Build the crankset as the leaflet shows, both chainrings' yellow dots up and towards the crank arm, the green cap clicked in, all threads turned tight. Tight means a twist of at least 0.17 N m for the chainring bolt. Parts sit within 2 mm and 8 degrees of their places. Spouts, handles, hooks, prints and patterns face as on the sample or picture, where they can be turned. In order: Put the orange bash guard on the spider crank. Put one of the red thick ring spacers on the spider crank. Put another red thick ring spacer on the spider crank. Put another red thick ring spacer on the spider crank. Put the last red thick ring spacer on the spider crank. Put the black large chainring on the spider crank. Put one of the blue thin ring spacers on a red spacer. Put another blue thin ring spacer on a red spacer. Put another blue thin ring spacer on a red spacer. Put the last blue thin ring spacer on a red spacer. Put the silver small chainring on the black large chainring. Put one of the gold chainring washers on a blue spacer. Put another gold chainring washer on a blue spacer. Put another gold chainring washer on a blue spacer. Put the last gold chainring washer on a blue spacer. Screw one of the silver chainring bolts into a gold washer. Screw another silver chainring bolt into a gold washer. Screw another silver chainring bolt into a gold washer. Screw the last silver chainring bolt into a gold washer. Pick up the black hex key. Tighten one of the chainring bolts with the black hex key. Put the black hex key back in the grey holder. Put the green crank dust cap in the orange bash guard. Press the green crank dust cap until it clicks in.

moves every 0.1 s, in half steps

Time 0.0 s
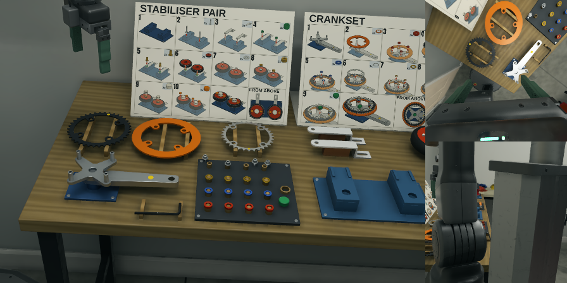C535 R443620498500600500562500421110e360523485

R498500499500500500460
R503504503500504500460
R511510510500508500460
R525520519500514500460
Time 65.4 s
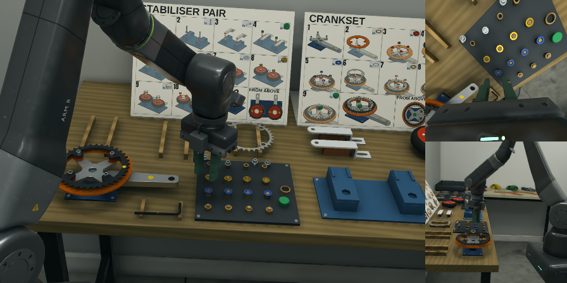C535 R507669464499600500582500442027e461540421

R514536503501494498500
R501522498
R497510497
hold
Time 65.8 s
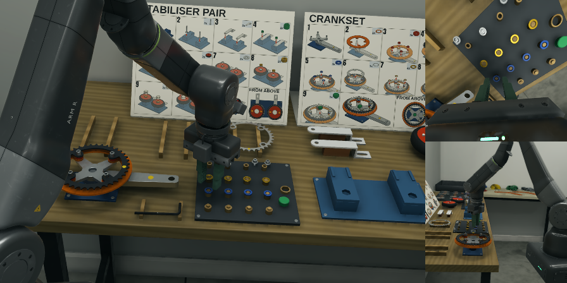C535 R508674464500600500583500443027e464544425

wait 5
R496498499
hold
hold
hold
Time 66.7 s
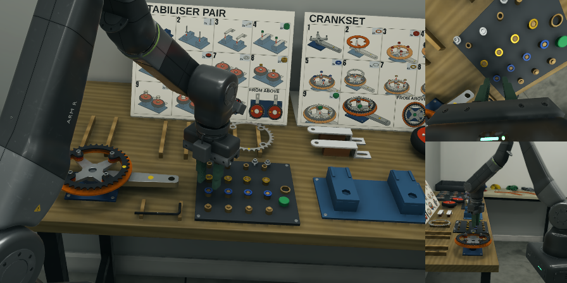C535 R508673464500600500582500443027e464543425

R497508497
R497516495
R499520496
R499518497
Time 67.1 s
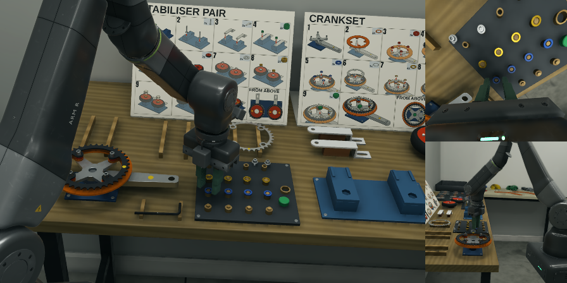C535 R508677464500600500582500443027e465545427

hold
hold
R498498499500500500485
hold
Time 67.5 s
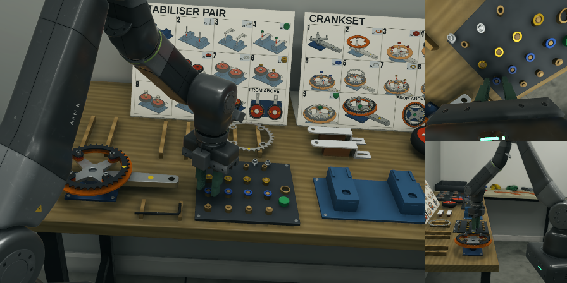C535 R508678464500600500582500443027e465546427

hold
hold
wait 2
R499496497
R499486497
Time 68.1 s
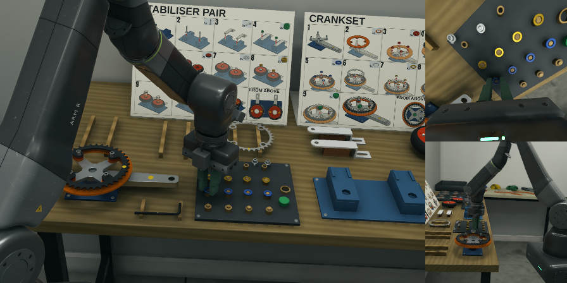C535 R508678464500600500582500443017e465546427

R494470498
R482448503502496501500
R465432505500492500500
R436436508500486500500
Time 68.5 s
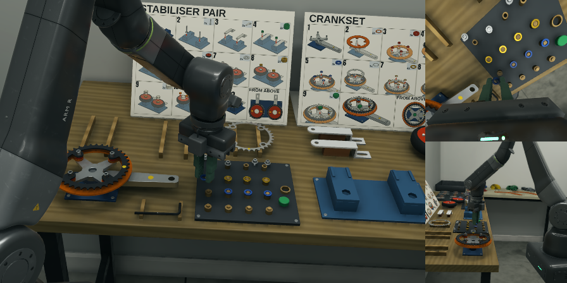C535 R505670465500600500584500445017e460540422

R413450515500480500500
R399466517500476500500
R395480518500476500500
R394490520500476500500
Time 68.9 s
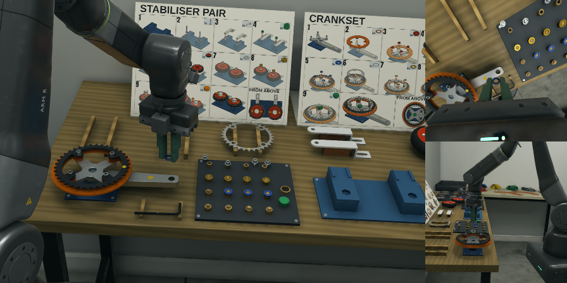C535 R483660469501600500592499461017e446534416

R394494520499476502500
R394496520499476502500
R392498519501474503500
R392500519501474503500
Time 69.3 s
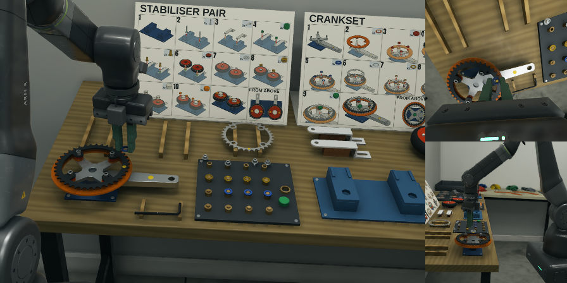C535 R460659473500600500598500479017e435532415

R397500518500476500500
R406504517500480500500
R422506514501482503500
R451510507501488503500
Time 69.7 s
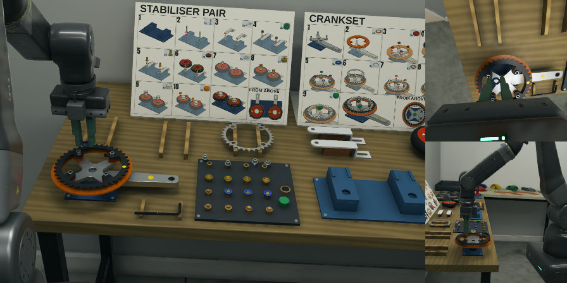C535 R441660477501600500600499494017e427533416

R478512503
R494510500500498500500
hold
hold
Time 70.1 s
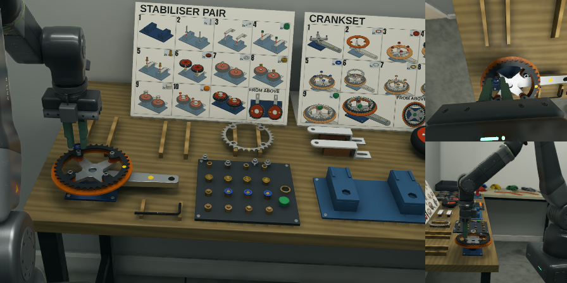C535 R436662478500600500600500498017e425533418

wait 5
R501500498
hold
hold
hold
R501506498
R501512498
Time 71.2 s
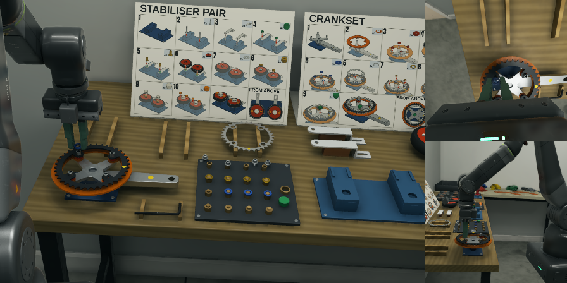C535 R436662478500600500600500498017e425534418

R501514498
R501514498
R499514497
R501512498
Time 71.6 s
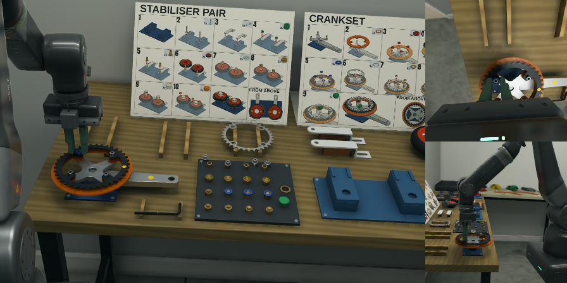C535 R436665478500600500600500498016e425535421

hold
R501502498
hold
hold
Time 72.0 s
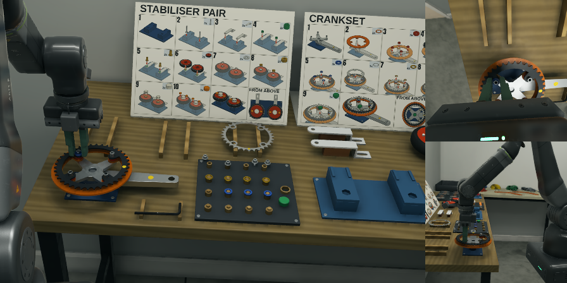C535 R436667478500600500600500498016e425535422

R501498498500500500510
R501498498500500500509
hold
hold
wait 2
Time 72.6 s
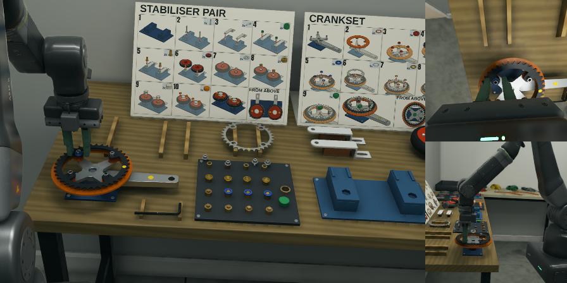C535 R436667478500600500600500498025e425535422

R501496498
R501486498
R506474496
R530466493
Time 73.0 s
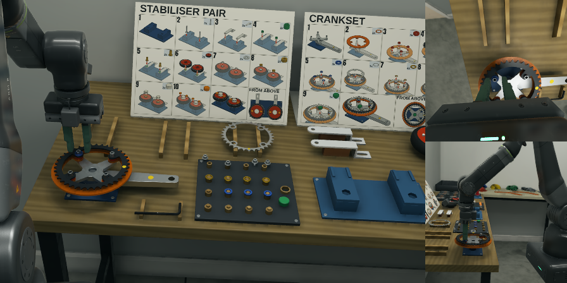C535 R438663478500600500600500498025e425534420

R559466488500500500503
R585476484
R601488481
R608496481
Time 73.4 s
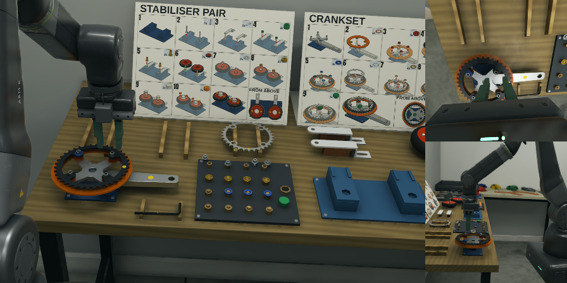C535 R457659474500600500600500498028e433532416

R608498479
R608500479
R608500479
R608500481
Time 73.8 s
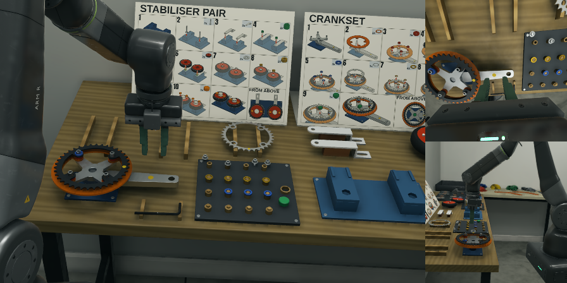C535 R481659470499600500600501498028e444534416

R606500480
R606506480
R604510480
R597518482
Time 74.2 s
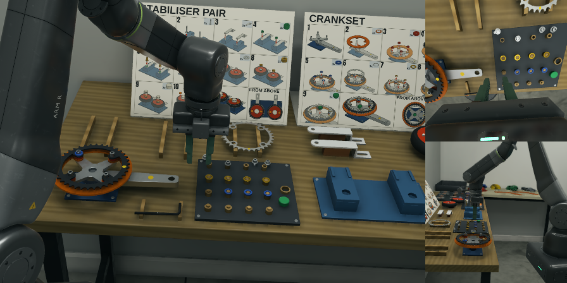C535 R505661466499600500600501498028e456537418

R583528483
R565540488
R547548490
R525544494
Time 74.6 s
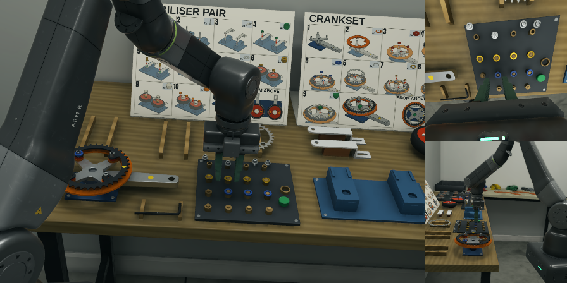C535 R518670464499600500600501498028e468544423

R508530496
R498514499
R498504499
R498500499
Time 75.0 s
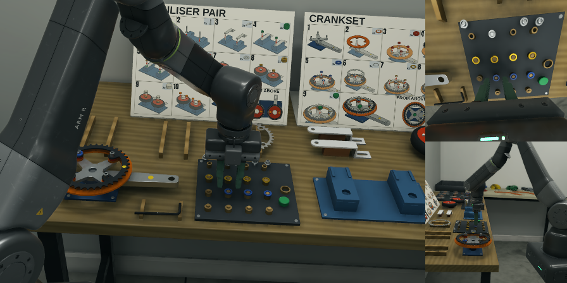C535 R519673464500600500600500498028e470546425

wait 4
R496498499
hold
hold
hold
